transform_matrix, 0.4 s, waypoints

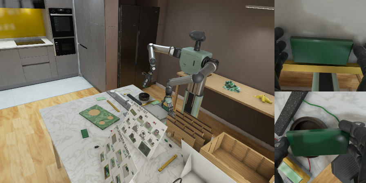R 485 -323 150, 41 -9 -91, -71 -66 -26, 98, tips 0 -61 145, 23 37 146, 0 55 147, -23 54 146. L 484 76 41, 0 1 -100, -2 -100 -1, 113, tips 0 66 145, 23 -65 146, 0 -65 147, -23 -65 147. Base. Camera 1741 1121 1080, -55 -69 -47, -80 59 7
right matrix: 0.578 -0.705 0.410 0.485 -0.745 -0.662 -0.087 -0.323 0.333 -0.255 -0.908 0.150; gripper: 0.098; thumb: 0.000 -0.061 0.145; index: 0.023 0.037 0.146; middle: 0.000 0.055 0.147; ring: -0.023 0.054 0.146
left matrix: 1.000 -0.017 0.000 0.484 -0.017 -1.000 0.015 0.076 -0.001 -0.015 -1.000 0.041; gripper: 0.113; thumb: 0.000 0.066 0.145; index: 0.023 -0.065 0.146; middle: 0.000 -0.065 0.147; ring: -0.023 -0.065 0.147
base: 0.000 0.000 0.000

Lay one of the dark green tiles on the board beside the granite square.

right matrix: 0.578 -0.705 0.410 0.484 -0.745 -0.662 -0.087 -0.323 0.333 -0.255 -0.908 0.150; gripper: 0.083; thumb: 0.000 -0.039 0.146; middle: 0.000 0.039 0.147; ring: -0.023 0.036 0.146
left matrix: 1.000 -0.001 -0.003 0.486 -0.001 -0.996 -0.086 0.075 -0.003 0.086 -0.996 0.048; index: 0.023 -0.064 0.147; middle: 0.000 -0.065 0.146
